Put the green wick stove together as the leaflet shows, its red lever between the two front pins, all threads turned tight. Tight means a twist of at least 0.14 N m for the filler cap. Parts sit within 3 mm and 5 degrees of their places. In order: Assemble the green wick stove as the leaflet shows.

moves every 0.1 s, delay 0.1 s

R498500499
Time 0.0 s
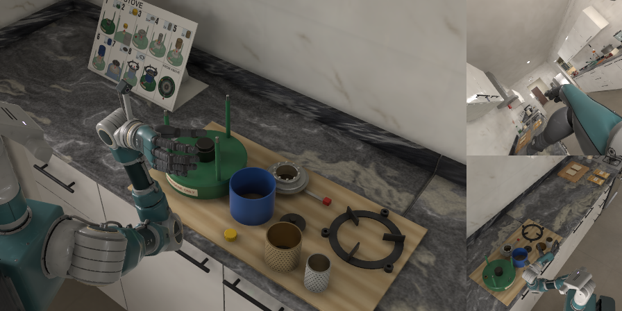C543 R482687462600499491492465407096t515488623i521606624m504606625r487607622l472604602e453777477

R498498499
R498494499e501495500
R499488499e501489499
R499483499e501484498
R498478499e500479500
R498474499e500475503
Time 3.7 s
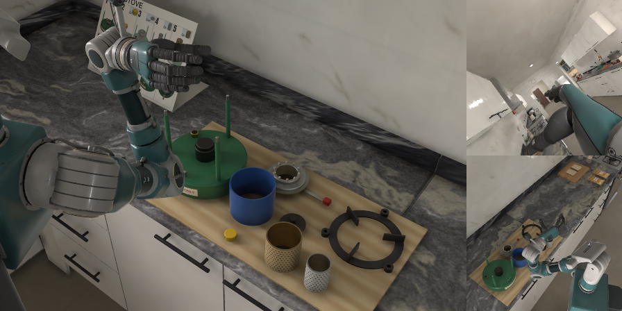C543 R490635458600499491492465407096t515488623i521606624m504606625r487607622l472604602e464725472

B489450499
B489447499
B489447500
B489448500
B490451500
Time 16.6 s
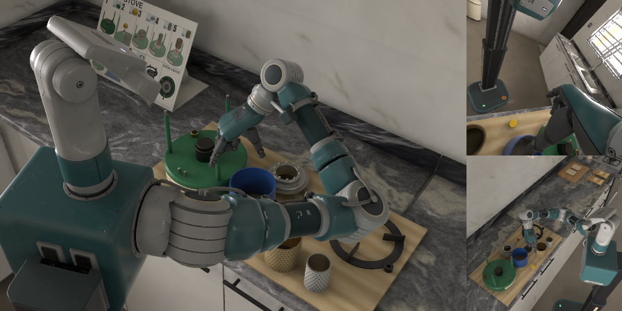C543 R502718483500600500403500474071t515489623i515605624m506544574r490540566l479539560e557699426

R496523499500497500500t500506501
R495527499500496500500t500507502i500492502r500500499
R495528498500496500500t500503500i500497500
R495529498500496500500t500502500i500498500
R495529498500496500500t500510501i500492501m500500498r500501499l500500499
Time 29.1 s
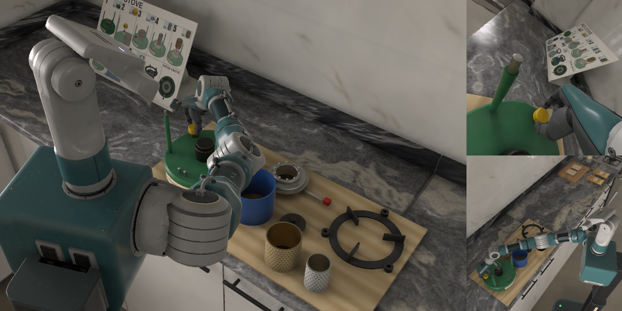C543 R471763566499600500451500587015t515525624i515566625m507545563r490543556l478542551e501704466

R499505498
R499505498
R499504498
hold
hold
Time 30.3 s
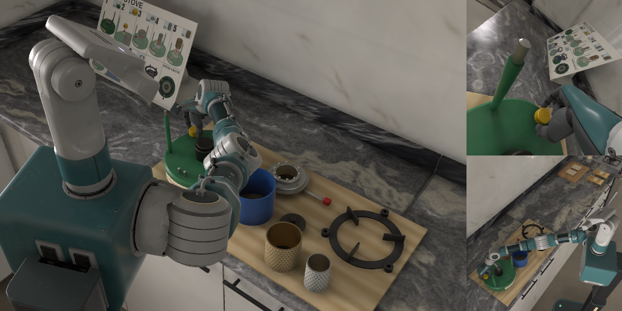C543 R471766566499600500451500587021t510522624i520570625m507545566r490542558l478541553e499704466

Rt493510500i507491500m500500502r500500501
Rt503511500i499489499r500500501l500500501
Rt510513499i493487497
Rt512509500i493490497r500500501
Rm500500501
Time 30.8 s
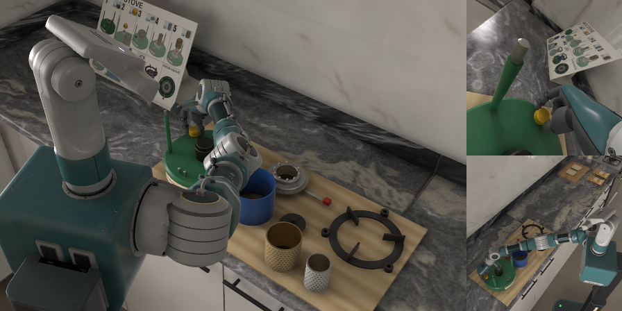C543 R471766566499600500451500587004t498533624i530559625m507545568r490542560l478541555e499704466

Rt511507500i494492497
Rt512508499i494492497l501500501
Rt513509498i493492496
Rt513509497i492492496r500500501
Rt513510497i492491496
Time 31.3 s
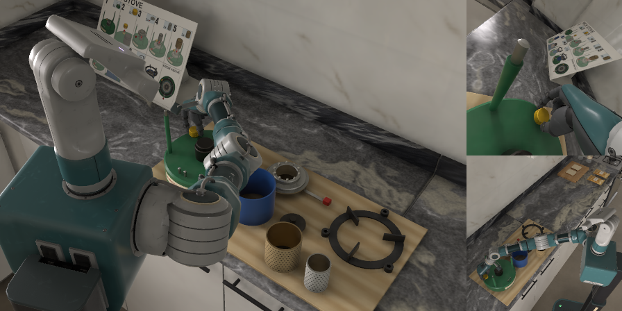C543 R471766566499600500451500587010t504528625i526562626m507545569r490542561l479541556e499704466

Rt512512497i493490497
Rt511513497
Rt505500500i496501500
Rt502498499i498503499
Rt501496499i499505499
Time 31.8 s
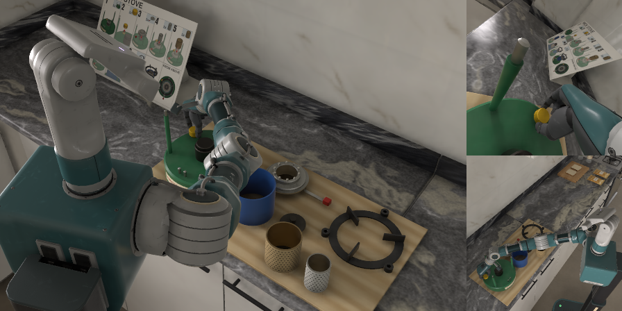C543 R471766566499600500451500587015t513525625i516566626m507545569r490542562l479541556e499704466

Rt499497500i502504500
Rt492499500i508501500
Rt486504500i514496500
Rt483508500i515492500
Rt489509500i510491500
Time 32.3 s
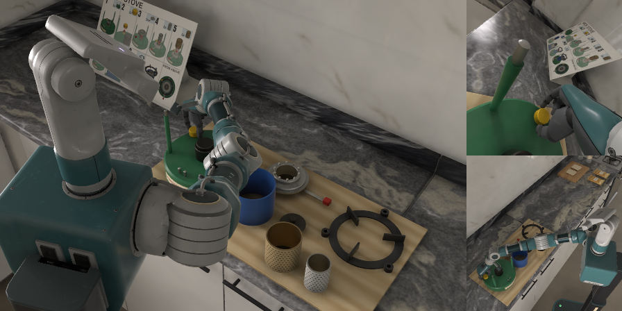C543 R471766566499600500451500587018t504523625i526569625m507545569r490542562l479541556e499704466

Rt499510500i502490499
Rt508513499i495488497
Rt511513499i492488497
Rt512508500i494492498
Rt511507500i494492498
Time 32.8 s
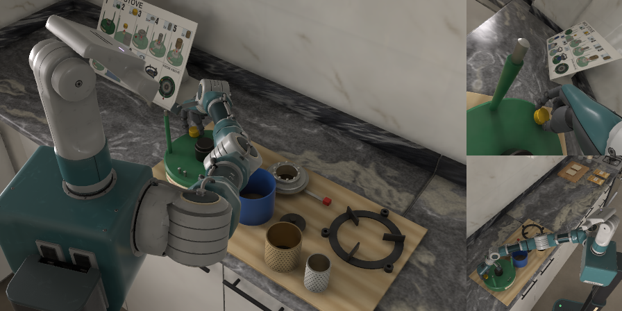C543 R471766566499600500451500587004t499532625i530559625m507545569r490542562l479541556e499704466

Rt512508499i494492497
Rt512509498i493492496
R499500498t513510497i493492496
Rt513511497i492491496
Rt512512496i493490496
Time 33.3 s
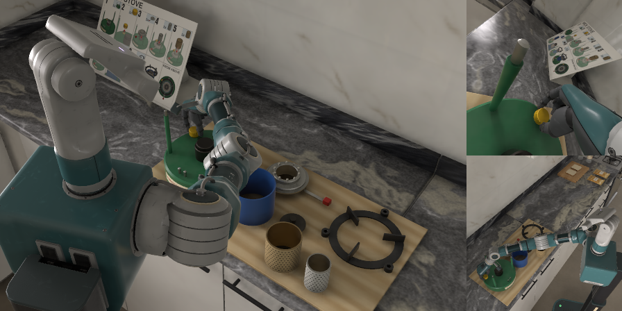C543 R471766566499600500451500587012t505527625i524563626m507545569r490542562l479541556e499704466

Rt511513496i494489496
Rt509514497
Rt503499500i498502500
Rt501496500i500505500
Rt500496499i501505500
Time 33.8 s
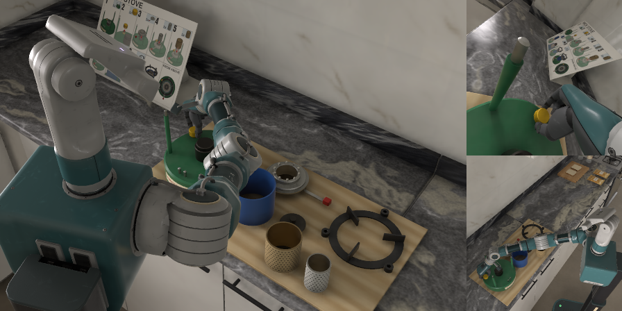C543 R471766566499600500451500587016t514525625i515566625m507545569r490542562l479541556e499704466

Rt494498500i505503500
Rt488502500i512498500
Rt483507500i515493500
Rt486509500i513492500
Rt495510500i505491500
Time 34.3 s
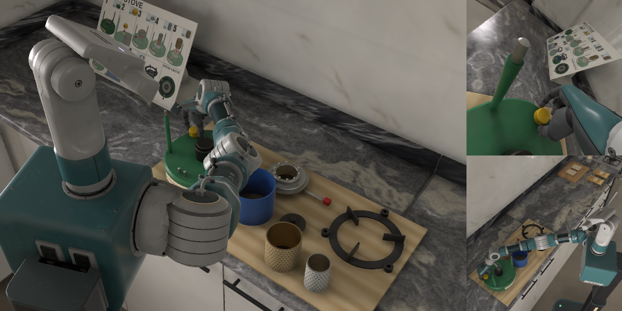C543 R471766566499600500451500587018t503524625i527568626m507545569r490542562l479541556e499704466

Rt505512499i497489498
Rt511513499i493487497
Rt512508500
Ri494491497
R498499498t511507500i493492497
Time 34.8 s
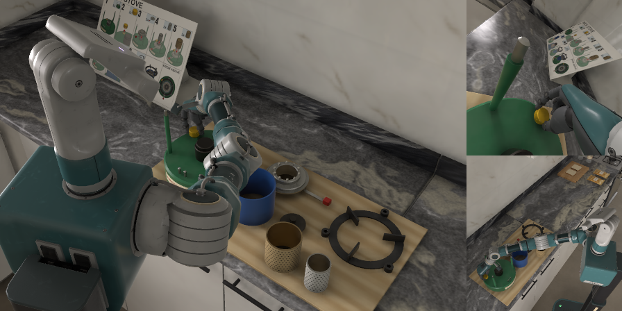C543 R471766566499600500451500587005t499532625i530559626m507545569r490542562l479541556e499704466

Rt512508498i493492496
Rt513509498i493492496
Rt514510497i493491496
Rt513511497i492490496
Rt512512496i493490496
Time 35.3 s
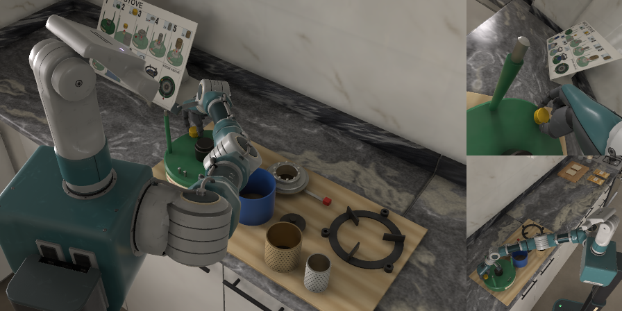C543 R471766566499600500451500587013t506527625i523564626m507545569r490542562l479541556e499704466

Rt511513496
Rt504500500i497501500
Rt502497500i499503500
Rt500496500i499505500
Rt498497500i503503500
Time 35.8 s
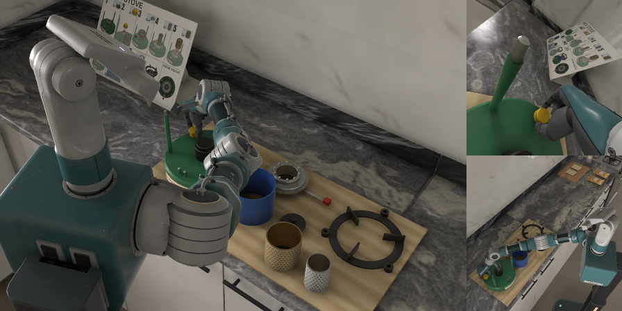C543 R471766566499600500451500587017t514524625i515568626m507545569r490542562l479541556e499704466

Rt490500500i509500500
Rt485505500i515495500
Rt484509500i515492500
Rt491509500i508492500
Rt501511500i500490499
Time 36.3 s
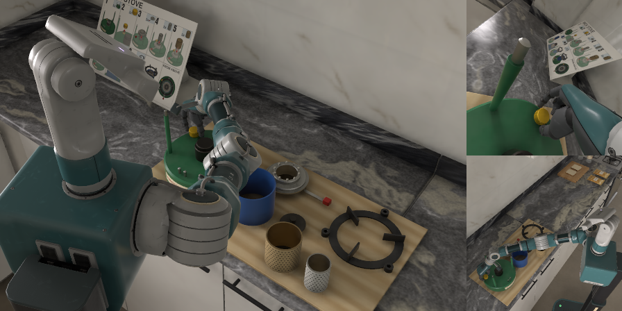C543 R471766566499600500451500587015t499525625i530566626m507545569r490542562l479541556e499704466

Rt509513499i494488497
Rt511513499i493488496
Rt512508500i494491497
Ri494492497
Rt512507499i493492497
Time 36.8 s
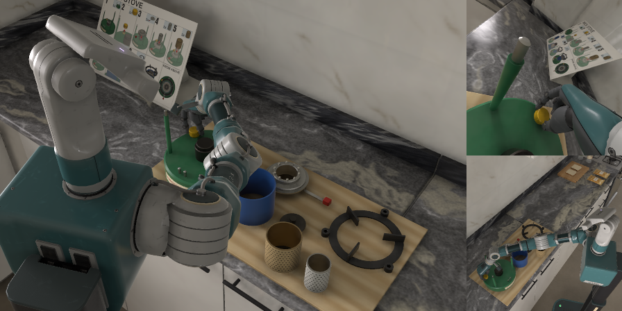C543 R471766566499600500451500587006t500531625i530560625m507545569r490542562l479541556e499704466

Rt513509498i493492497
Rt513509497i492491496
Rt513511497i493491496
Rt512512496i493490496
Rt511514496i495489496
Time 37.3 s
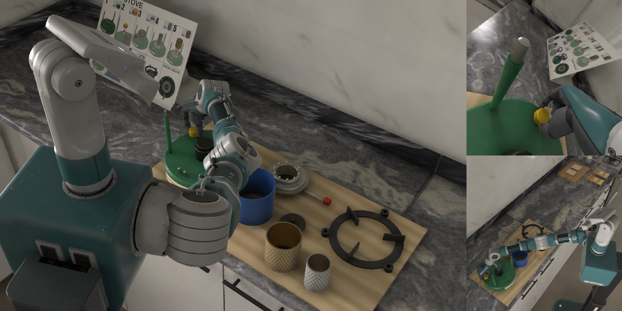C543 R471767566499600500451500587014t508526625i521565626m507545569r490542562l479541556e499704466

hold
Rt502499500i498502500
Rt500496500i499505500
Rt498496500i501505500
R499499498t493498500i507502500
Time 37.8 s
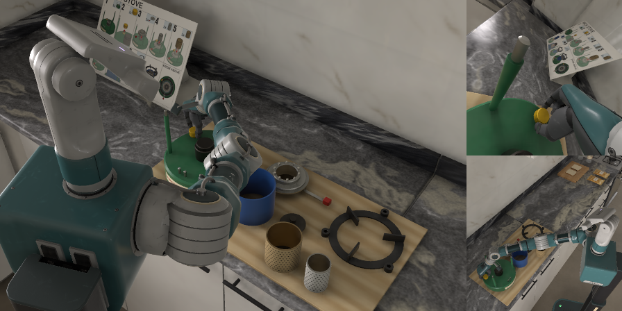C543 R471766566499600500451500587019t514523625i515569625m507545569r490542562l479541556e499704466

R499500498t487503500i513497500
Rt484507500i516493500
Rt488509500i511491500
Rt497510499i503491499
Rt506513499i496488498
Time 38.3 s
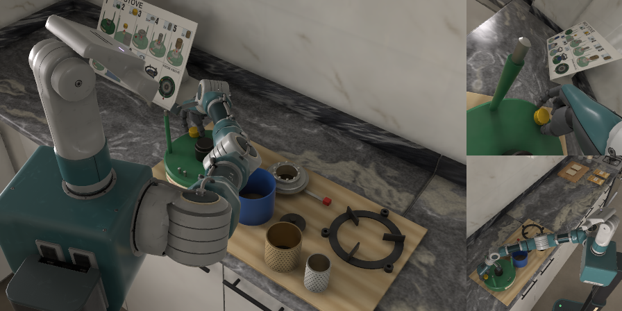C543 R471767566499600500451500587011t496528625i532563626m507545569r490542562l479541556e499704466

Rt511513499i493487497
Rt512508500i494491497
Ri494492497
Rt511508499i493492496
Rt512508498i493492496
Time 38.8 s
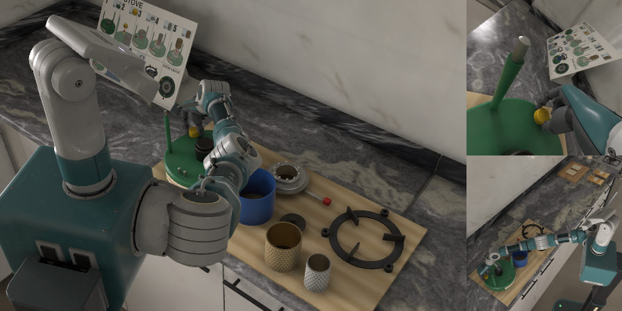C543 R471767566499600500451500587006t500531625i530560626m507545569r490542562l479541556e499704466

Rt513509497i493492496
Rt513510497i493491496
Rt513512497i493490497
Rt511513497i493489497
Rt510514497
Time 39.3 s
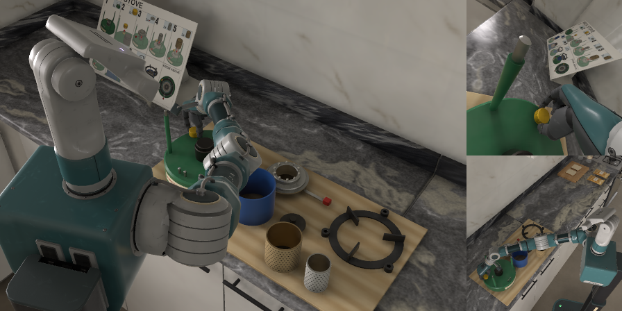C543 R471767566499600500451500587014t509526625i521565625m507545569r490542562l479541556e499704466

Rt503500499i497501499
Rt501497499i500504499
Rt499496499i500504500
Rt495498500i504503500
Rt489501500i511499500
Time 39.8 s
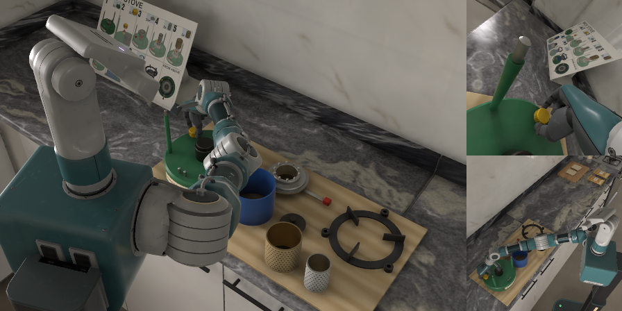C543 R471766566499600500451500587020t514522624i515570625m507545569r490542562l479541556e499704466

R499500498t484506500i515494500
Rt485508500i514492500
Rt493509500i507491500
Rt503511500i499490499
R499499498t510513499i493487497
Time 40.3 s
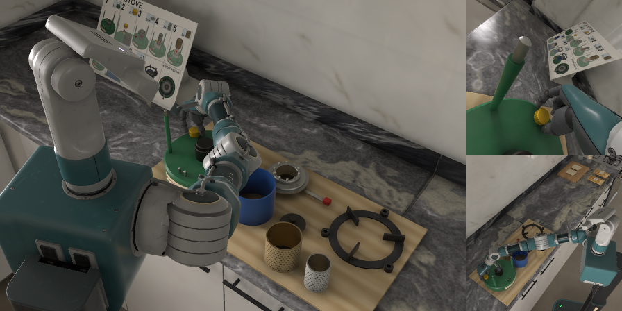C543 R471767566499600500451500587008t496530625i533562625m507545569r490542562l479541556e499704466

Rt512509500i493490497
Rt511508500
Rt512507500i494492497
Rt511508499i493492497
Rt512509498i492492496
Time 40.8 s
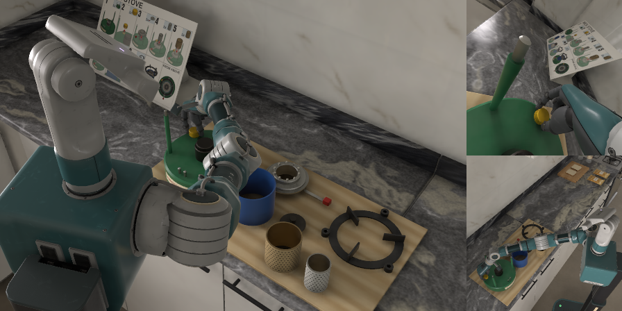C543 R471767566499600500451500587007t501530625i529560626m507545569r490542562l479541556e499704466

Rt512510497i492492496
Rt513511497i493491496
Rt512513496i494490496
Rt510514496i495489496
Rt504501499i496501500
